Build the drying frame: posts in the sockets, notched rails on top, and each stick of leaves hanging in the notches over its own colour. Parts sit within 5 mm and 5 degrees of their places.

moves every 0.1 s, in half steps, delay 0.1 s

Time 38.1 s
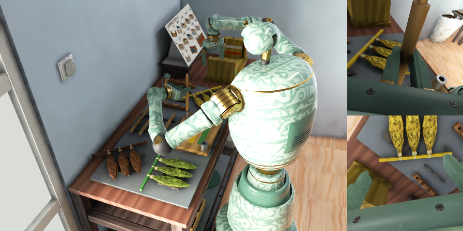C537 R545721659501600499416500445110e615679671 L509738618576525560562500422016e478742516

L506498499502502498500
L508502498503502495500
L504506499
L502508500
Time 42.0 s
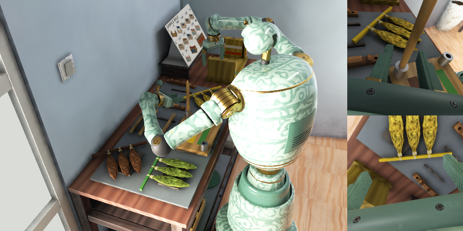C537 R545721659501600499416500446110e615679671 L496748612570539560566495425036e477736510

L445512510472488522500
L447514509472488522500
L447514509472488522500
L445514512472488522500
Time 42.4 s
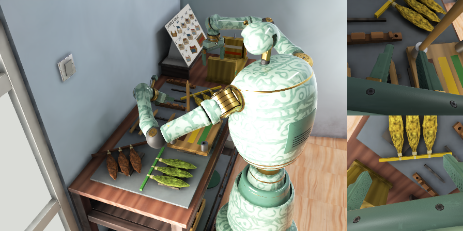C537 R545721659501600499416501445110e615679671 L483751614556562555574492433036e472729515

L445514512472488520500
L447512509472488520500
L446510505472488522500
L444510504470488523500
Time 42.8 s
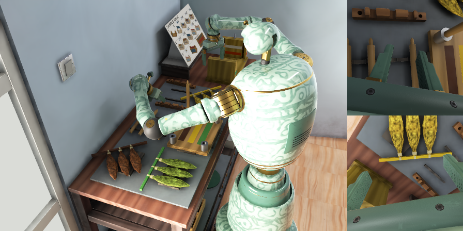C537 R545721659501600499416501445110e615679671 L470754616540581543581490442036e469725525

L442512504470488523500
L444516504472490522500
L447522503472490522500
L452530504472490522500
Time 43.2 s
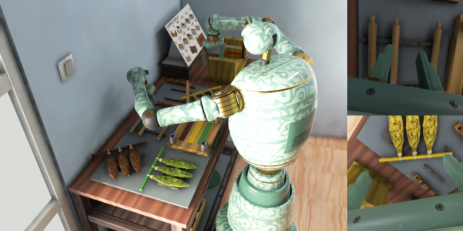C537 R545721659501600499416501445110e615679671 L457757617522594527587493452036e468720535

L456536505472488522500
L462540504474490520500
L466542503475492518500
L476542501483494514500
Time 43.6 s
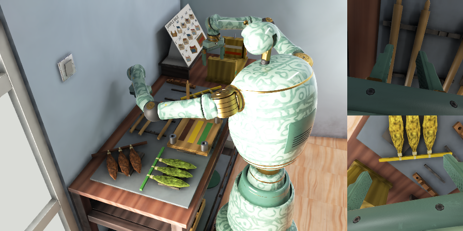C537 R545721659501600499416501445110e615679671 L447764618506600507592498460036e469718547

L484538501491496508500
L492524500
hold
hold
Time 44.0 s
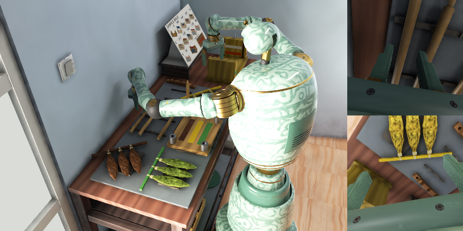C537 R545721659501600499416501445110e615679671 L442772618499600498593500463036e471720553

hold
hold
L502522502
L502546502
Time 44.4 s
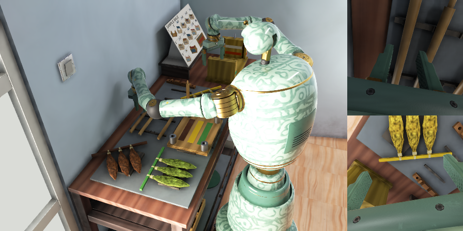C537 R545721659501600499416500445110e615679671 L443772618499600498593500463036e471720553

L502552500
L500544500
L500532500
L502520498
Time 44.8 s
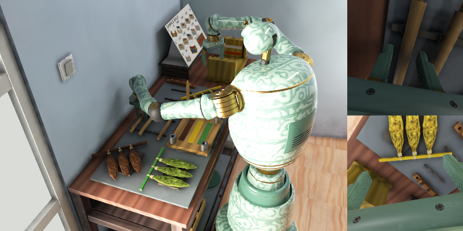C537 R545721659501600499416500445110e615679671 L443783618499600498593500463036e473725554

L500510498
hold
L502500500
L502500500500500502464
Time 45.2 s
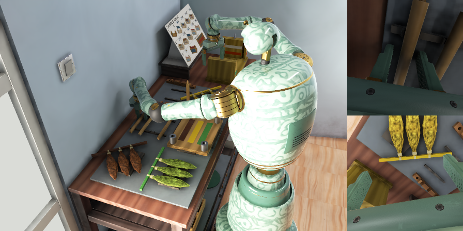C537 R545721659501600499416500445110e615679671 L443785618499600498593500463036e474726554

hold
L500498498500500500500
hold
hold
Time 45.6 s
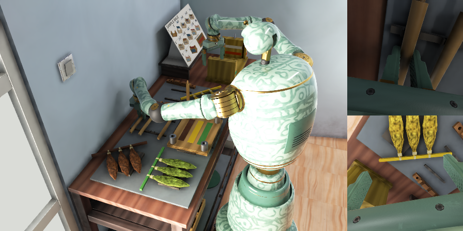C537 R545721659501600499416500445110e615679671 L443785618499600498593501463016e474727553

hold
L502498500
L502494500
L502470500
L502440500
L511416494503502495500
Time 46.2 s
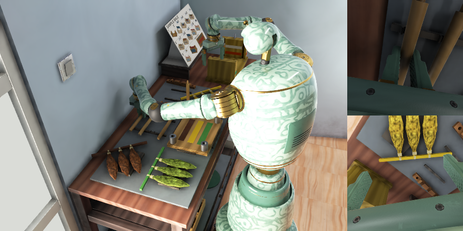C537 R545721659501600499416500445110e615679671 L443781618498600498593501463015e473725553

L526406486508506490500
L541414479515510485500
L552426475522512479500
L559436471523514475500
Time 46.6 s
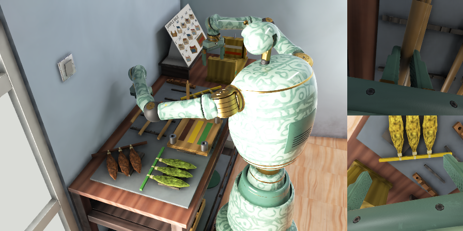C537 R545721659501600499416500445110e615679671 L449762615506600508591497458015e469719545

L563442470523514475500
L567446471523514475500
L572448472525514474500
L573450476525514474500
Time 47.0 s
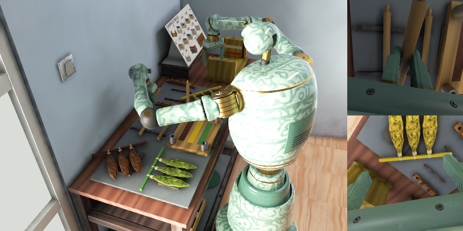C537 R545721659501600499416500445110e615679671 L463750609525594524585490448015e467717530

L576452482523516475500
L583456488523516475500
L585460494525514474500
L587462496525514474500
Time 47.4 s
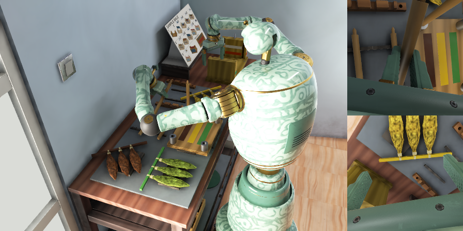C537 R545721659501600499416500445110e615679671 L480740606545582536576486437015e467716519

L587464496525514474500
L587466496525514474500
L585470494525514474500
L587474494525514474500
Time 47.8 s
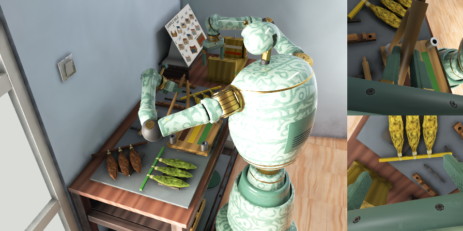C537 R545721659501600499416500445110e615679671 L499733605562564544567485427015e469718513

L589478493525514474500
L587482494523514475500
L587486496523514475500
L585490496525512474500
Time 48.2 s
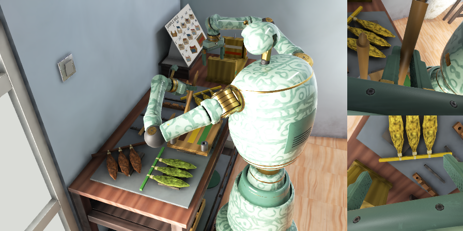C537 R545721659501600499416500445110e615679671 L519729604578543546556488418015e471724509

L583492497525512474500
L583494497523514475500e525558513
L581502497524514477500
L577516496522512479500
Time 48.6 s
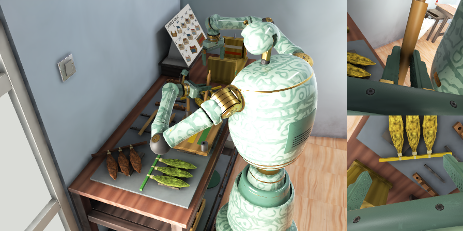C537 R545721659501600499416501445110e615679671 L538727603588518543545494411015e476735511

L565530496518508480500
L540536498510506488500
L520534498505504495500
L506522499
